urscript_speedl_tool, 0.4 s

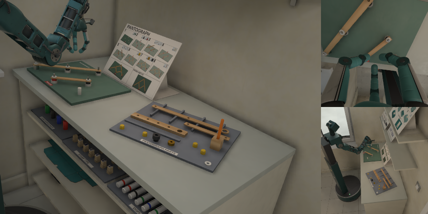R -345 431 1429, -1 100 1, 36 2 -93, 26, tips 0 -22 153, 19 11 152, -18 10 153. Base. Camera 1393, 5 43 90, 99 -12 0

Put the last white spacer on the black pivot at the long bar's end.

speedl(in_tool([0.070, 0.025, 0.075, -0.04, -0.01, 0.36]), a=5)
rq_move(210)
set_thumb([0.000, 0.000, 0.000])
set_index([0.000, 0.000, 0.000])
set_middle([0.000, 0.000, 0.000])
set_base([0.000, 0.000, 0.000])
